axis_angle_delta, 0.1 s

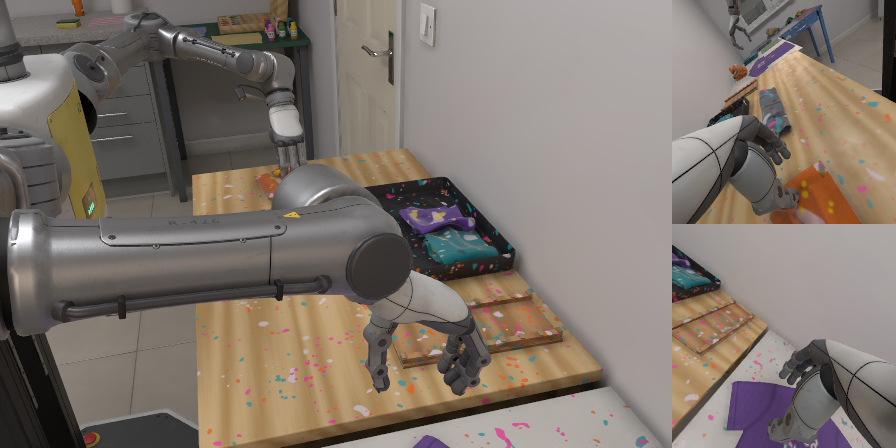R 514 -496 981, -8 1 -100, 100 0 -8, 59, tips 12 13 134, 25 88 135, 7 88 135, -11 89 131. L 481 318 866, -2 5 -100, -12 99 5, 42, tips 14 -22 134, 25 -80 136, 7 -80 135, -11 -80 132. Base. Camera 350 -932 1427, 17 85 -49, 98 -22 -4

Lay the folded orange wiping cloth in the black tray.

right position: 0.0 0.0 0.0; gripper: 5.9; thumb: 0.0 0.0 0.0; index: 0.0 -0.1 0.0; middle: 0.0 0.0 0.0; ring: 0.0 -0.1 0.0
left position: -0.1 0.0 -1.1; gripper: 4.2; thumb: 0.0 0.0 0.0; index: 0.0 0.0 0.0; middle: 0.0 0.0 0.0; ring: 0.0 0.0 0.0
base: 0.0 0.0 0.0
